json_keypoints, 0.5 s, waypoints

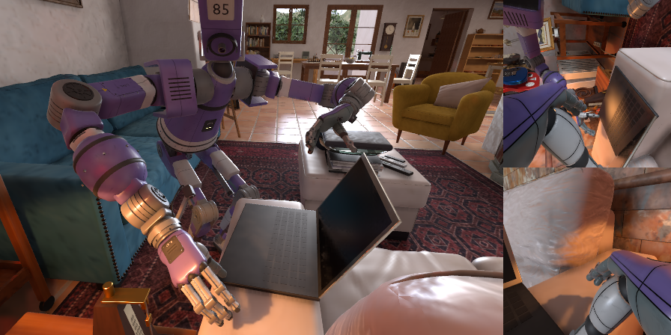R 684 -353 220, 44 47 -77, 88 -38 28, 94, tips 18 -8 124, 21 101 126, 4 101 125, -12 102 121. L 590 72 369, 61 -52 -60, 66 75 3, 96, tips 15 12 123, 21 -106 124, 4 -106 125, -12 -106 121. Camera 981 -541 624, -70 58 -41, 63 77 1
{"right": {"points": [631.4, -409.7, 311.7, 633.6, -331.9, 204.1, 734.4, -374.8, 235.4], "thumb": [18.2, -7.8, 124.2], "index": [21.3, 101.0, 125.5], "middle": [3.9, 101.2, 125.1], "ring": [-12.2, 101.5, 121.3]}, "left": {"points": [516.5, 133.9, 440.9, 628.5, 115.5, 371.0, 551.9, 28.4, 367.5], "thumb": [15.2, 12.3, 123.0], "index": [21.3, -105.9, 124.1], "middle": [4.0, -106.4, 125.1], "ring": [-12.4, -106.5, 121.4]}}

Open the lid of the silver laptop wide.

{"right": {"points": [630.5, -406.2, 303.7, 633.7, -329.0, 195.7, 733.8, -371.9, 227.7], "thumb": [11.7, -6.4, 124.4], "index": [21.4, 101.1, 125.5], "middle": [3.8, 100.7, 125.2], "ring": [-12.2, 101.0, 121.4]}, "left": {"points": [531.9, 154.8, 363.0, 621.2, 97.0, 282.7, 532.4, 30.2, 315.8], "thumb": [14.7, 11.8, 122.6], "index": [21.4, -105.6, 124.3], "middle": [4.1, -106.5, 125.1], "ring": [-12.5, -106.6, 121.4]}}
